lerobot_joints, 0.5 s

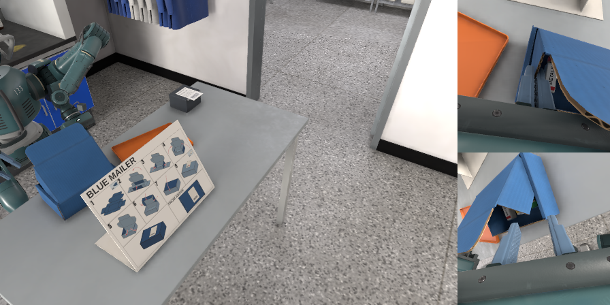R joints 140 62 -121 129 -76 53 82, 414 -155 177, 43 42 -80, -18 -83 -53, 40. L joints 137 31 -128 129 -114 59 104, 467 111 133, 70 -4 -71, -2 -100 3, 2. Torso joints 253. Base. Camera 1485 -365 964, -46 60 -66, 79 61 0
{"right_j1.pos": 140.2, "right_j2.pos": 62.1, "right_j3.pos": -121.1, "right_j4.pos": 129.1, "right_j5.pos": -76.1, "right_j6.pos": 52.8, "right_j7.pos": 82.4, "right_grip.pos": 36, "left_j1.pos": 136.9, "left_j2.pos": 31.1, "left_j3.pos": -127.5, "left_j4.pos": 129.2, "left_j5.pos": -113.9, "left_j6.pos": 59.2, "left_j7.pos": 104.2, "left_grip.pos": 2, "t1.pos": 252.9, "forward.pos": 0.0, "left.pos": 0.0, "turn_left.pos": 0.0}

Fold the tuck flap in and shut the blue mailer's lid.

{"right_j1.pos": 131.9, "right_j2.pos": 67.9, "right_j3.pos": -116.4, "right_j4.pos": 121.2, "right_j5.pos": -55.2, "right_j6.pos": 49.9, "right_j7.pos": 69.4, "right_grip.pos": 36, "left_j1.pos": 136.8, "left_j2.pos": 31.1, "left_j3.pos": -127.5, "left_j4.pos": 129.3, "left_j5.pos": -114.2, "left_j6.pos": 59.2, "left_j7.pos": 104.5, "left_grip.pos": 0, "t1.pos": 252.9, "forward.pos": 0.0, "left.pos": -0.2, "turn_left.pos": 0.0}
